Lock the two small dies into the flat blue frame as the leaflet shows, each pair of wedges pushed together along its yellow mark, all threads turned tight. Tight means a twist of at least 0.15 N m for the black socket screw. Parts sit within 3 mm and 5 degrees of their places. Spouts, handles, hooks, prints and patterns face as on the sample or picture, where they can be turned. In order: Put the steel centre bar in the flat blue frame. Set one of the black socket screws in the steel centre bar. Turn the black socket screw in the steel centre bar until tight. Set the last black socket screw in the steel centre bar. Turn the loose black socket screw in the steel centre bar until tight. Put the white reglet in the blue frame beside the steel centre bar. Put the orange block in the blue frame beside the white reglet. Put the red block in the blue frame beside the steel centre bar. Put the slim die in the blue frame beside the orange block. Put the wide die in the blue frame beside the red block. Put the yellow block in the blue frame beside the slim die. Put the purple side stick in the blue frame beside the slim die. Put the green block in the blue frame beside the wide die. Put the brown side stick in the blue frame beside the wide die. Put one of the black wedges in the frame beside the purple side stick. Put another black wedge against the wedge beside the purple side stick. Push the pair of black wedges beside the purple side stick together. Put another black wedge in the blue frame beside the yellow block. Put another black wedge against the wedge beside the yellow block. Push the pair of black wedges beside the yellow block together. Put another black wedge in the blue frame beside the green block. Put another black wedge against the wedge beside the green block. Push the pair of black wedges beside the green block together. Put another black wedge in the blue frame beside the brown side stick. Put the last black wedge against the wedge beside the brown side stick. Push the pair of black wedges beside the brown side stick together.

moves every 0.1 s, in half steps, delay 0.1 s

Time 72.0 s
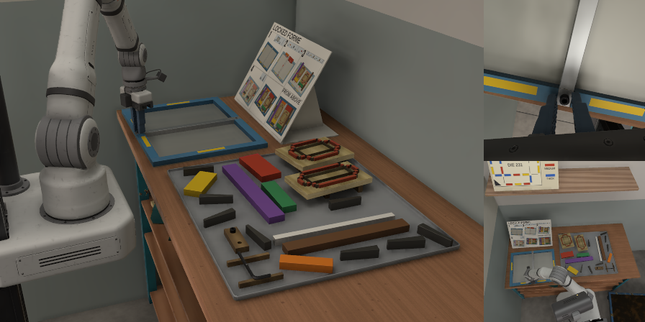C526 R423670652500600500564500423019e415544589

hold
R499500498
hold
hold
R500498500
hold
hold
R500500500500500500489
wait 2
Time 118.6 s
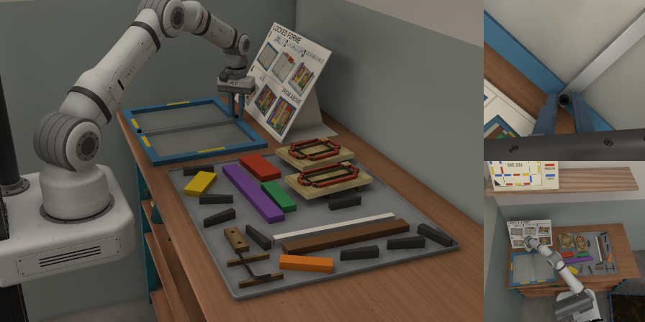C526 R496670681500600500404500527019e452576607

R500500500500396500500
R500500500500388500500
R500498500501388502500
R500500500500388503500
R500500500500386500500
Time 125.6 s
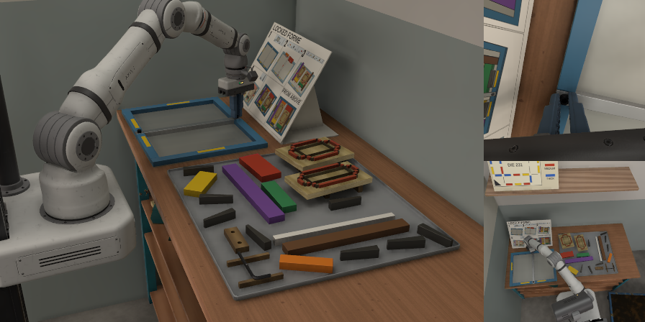C526 R496670681500600500420500441011e452576608

R500500500500538500500
R500500500500558500500
R500500500500586500500
R500500500499606498500
R500500500499610498500
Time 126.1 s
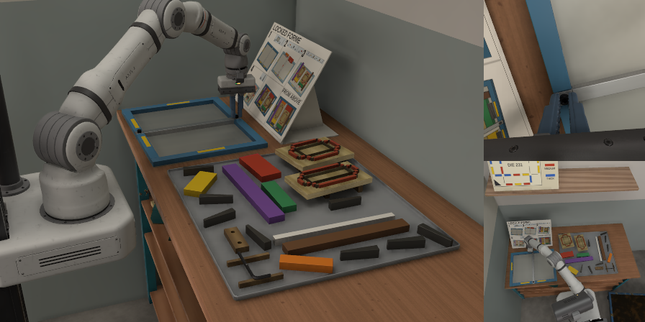C526 R496670681500600500400500497011e452576607

R500500500499582498500
R500500500502540499500
hold
hold
hold
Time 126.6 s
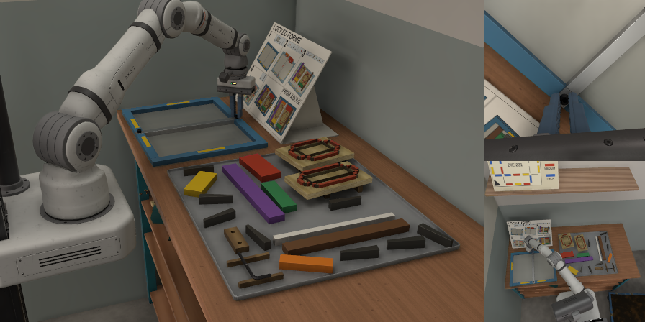C526 R496670681500600500405500533011e452576607

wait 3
R500502500
hold
hold
R500502500500500500510
R500502500500500500508
hold
hold
R499498498500488500500
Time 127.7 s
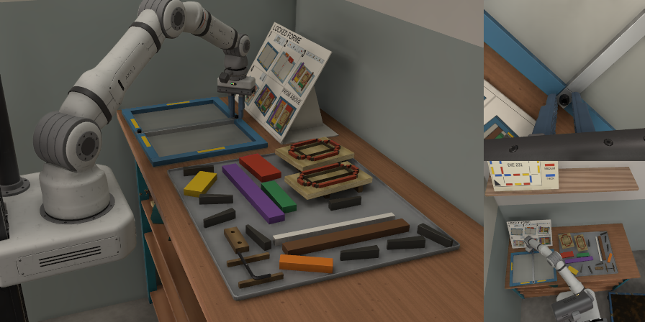C526 R496670681500600500405500533019e452576607

R499498498500452500500
R500498500500418500500
R500500500500400500500
R500500500500396500500
R500500500500396500500
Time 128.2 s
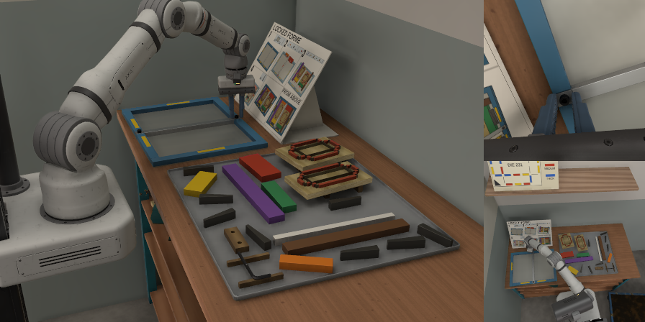C526 R496670681500600500405500469019e452576607

R500498500501396502500
R500500500500396503500
R500500500500396500500
R500500500500396500500
R498498501500396500500
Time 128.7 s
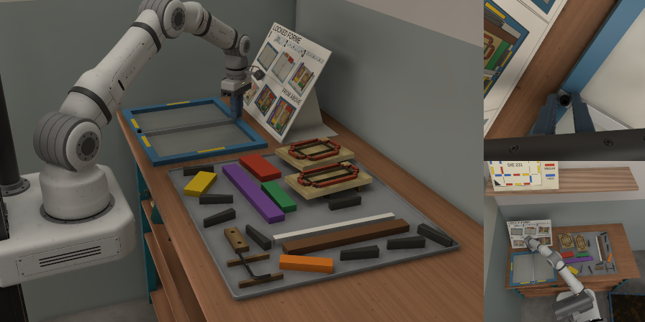C526 R496670681500600500466500406019e452576607

R500498500500396500500
R500500500500408500500
R499500498500444500500
hold
hold
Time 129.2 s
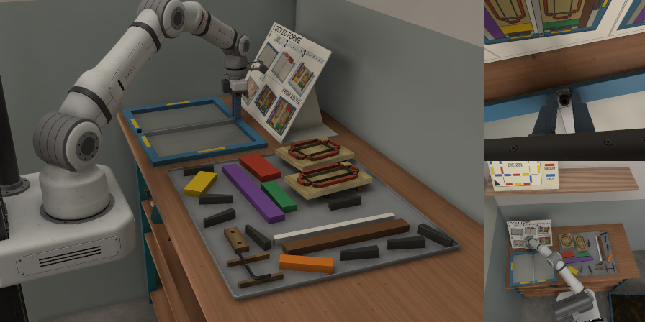C526 R496670681500600500526500403019e452576607

R500498500500500500489
hold
hold
R500500500
R500500500500502500500
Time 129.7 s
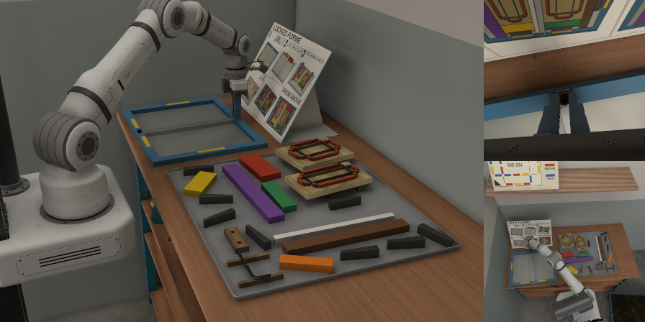C526 R496670681500600500526500403011e452576607

R500500500500530500500
R500500500500568500496
R500500500500594500500
R500502500500602500500
R500502500500604500504
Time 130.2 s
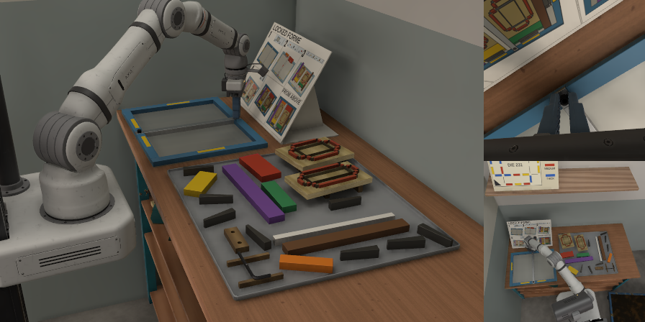C526 R496670681500600500470500405011e452576607

R500502500500604500500
R500502500500604500500
R500502500499604498500
R500502500499604498500
R500500500500484500500
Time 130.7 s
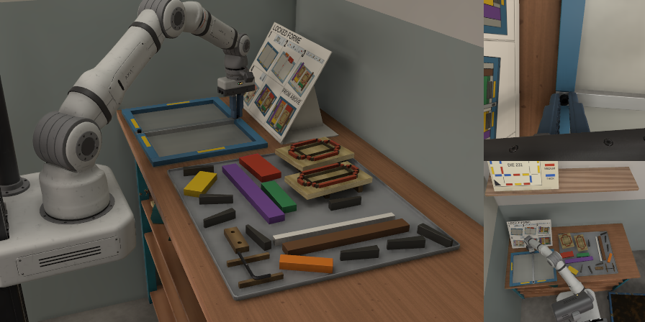C526 R496670681500600500410500455011e452576607

hold
hold
hold
hold
R500500500500512500500
R500500500500524500500
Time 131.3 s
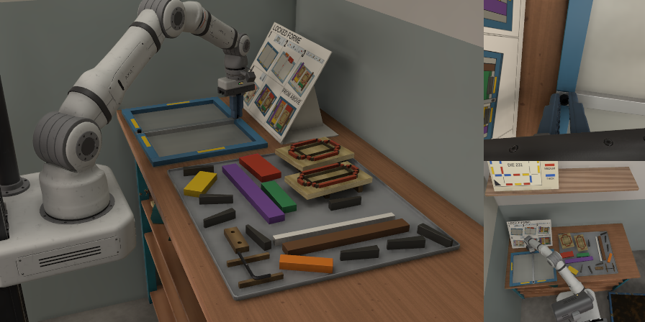C526 R496670681500600500418500442011e452576607

R500500500500532500500
R500500500500532500500
R500500500500522500500
hold
hold
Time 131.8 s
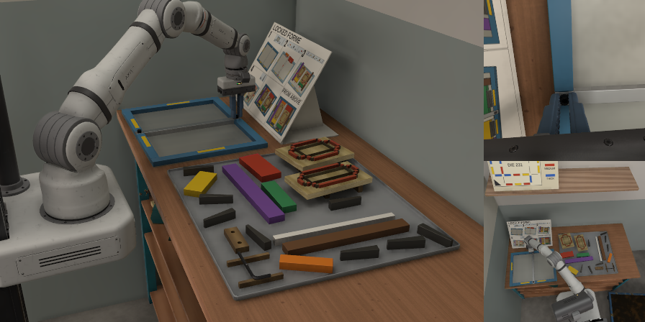C526 R496670681500600500408500460011e452576607

R500500500500516500500
R500500500500528500500
R500500500500536500500
R500500500500536500500
R500500500500538500500
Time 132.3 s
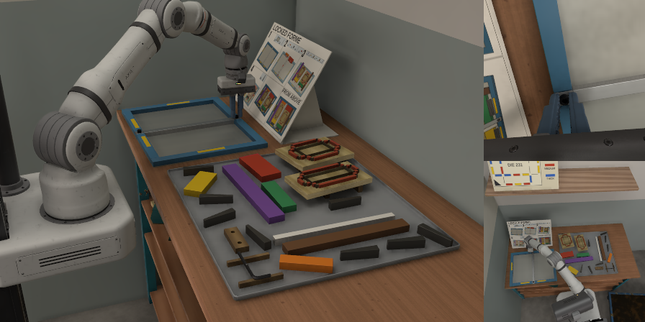C526 R496670681500600500403500478012e452576607

R500500500500534500490
R500500500500522500500
R500500500500510500500
hold
hold
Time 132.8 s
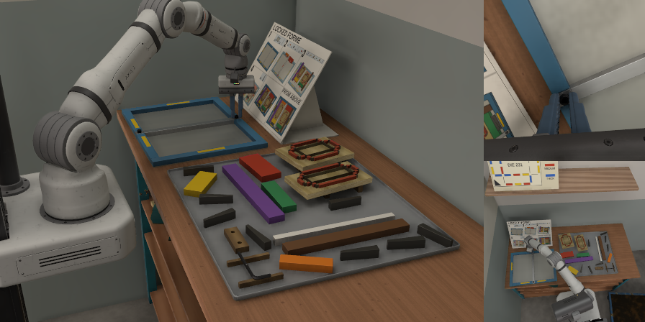C526 R496670681500600500400500497012e452576607

hold
hold
R500500500500500500510
R500500500500500500508
hold
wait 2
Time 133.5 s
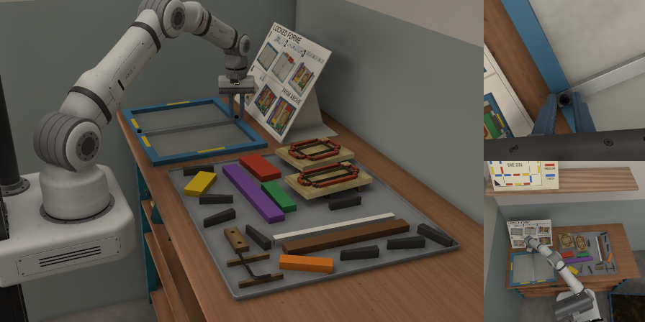C526 R496670681500600500400500497020e452576607

R500496500
R500482500500498500500
R500460500500492500500
R504444488500484500500
R510444466500474500500
R522456438500468500500
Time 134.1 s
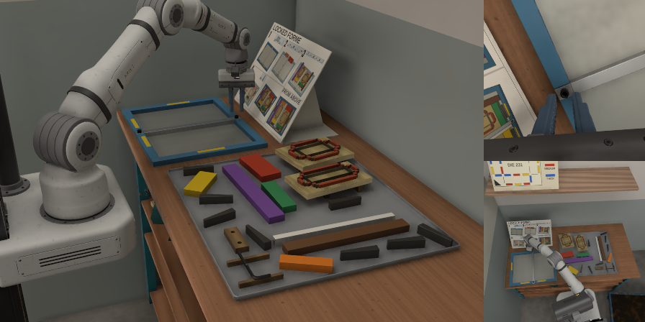C526 R497662680500600500401500489020e451571604

R531470412500468500500
R537482396500468500500
R537488390500468500500
R537492390498466501500
R537492390498466501500
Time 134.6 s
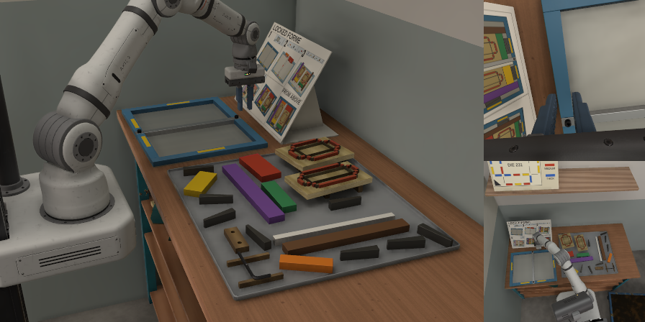C526 R505656657500600501408501462020e453557589

R537492390500466500500
R536490389500466500500
R539490389500466500500
R539492389498466501500
R537492390498466501500
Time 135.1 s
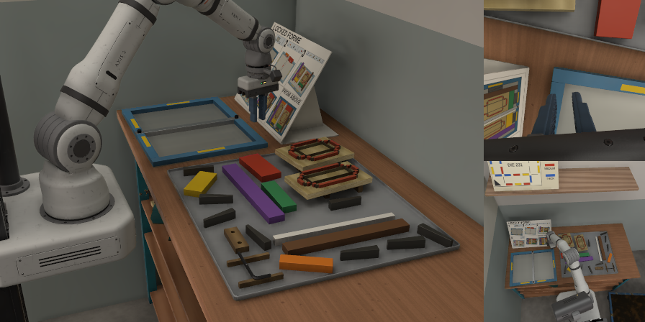C526 R514654629500600501423501436020e455548574

R537492390500466500500
R539490392500466500500
R539492389500466500500
R537492390499466498500
R537492390499466498500
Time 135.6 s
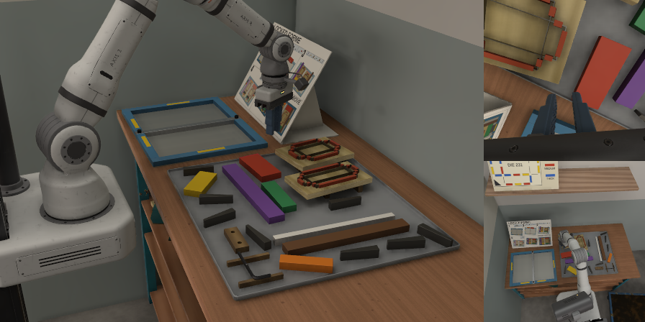C526 R524653601499600501445501417020e457544560

R537490390500464500500
R537492390498466501500
R537492390500466500500
R539492392499466498500
R537492390500466500500
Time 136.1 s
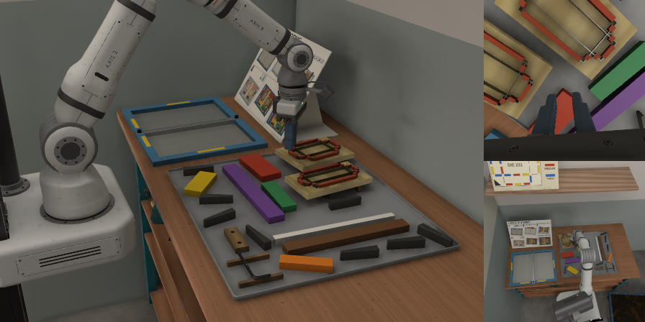C526 R533651573500600501472501404020e459542548

R539492389498466501500
R539492389500466500500
R539492392499464498500
R537492390499466498500
R539492392500466500500
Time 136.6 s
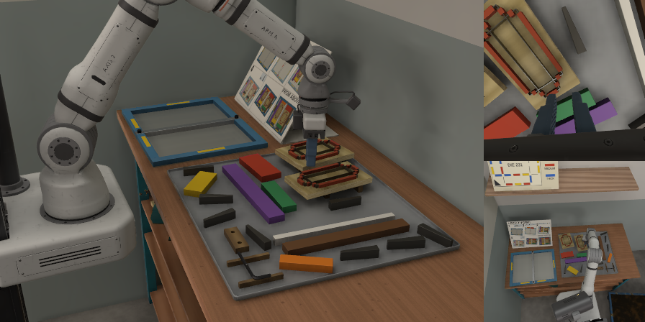C526 R543649546500600501502501400020e463544537

R539492392500466500500
R537492396500466500500
R531494409499472498500
R525496431499478498500
R514498458499486498500
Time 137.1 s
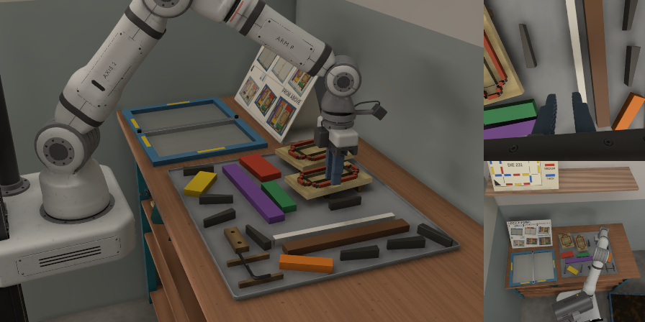C526 R552647520500600501528501404020e469548527

R506496481
hold
R500500500
hold
hold
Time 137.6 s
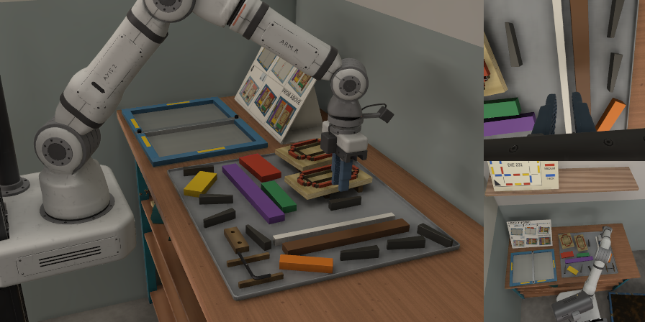C526 R553646516500600500533500405020e469548526

hold
R498522501
R498548501
R498574501
R498582501
R496578501
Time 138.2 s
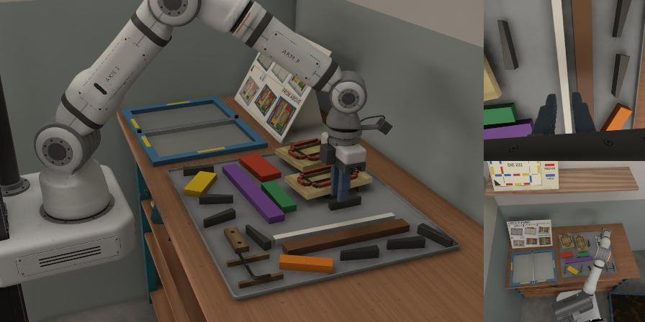C526 R553657517500600500533500405020e474552525

R498566501
R500548500500500500500
R498536501
R500518500
hold
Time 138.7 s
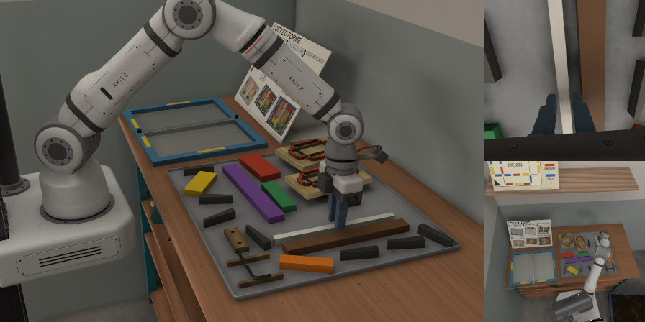C526 R553670517500600500533500405020e478556525

hold
hold
R500500500500500500490
hold
hold
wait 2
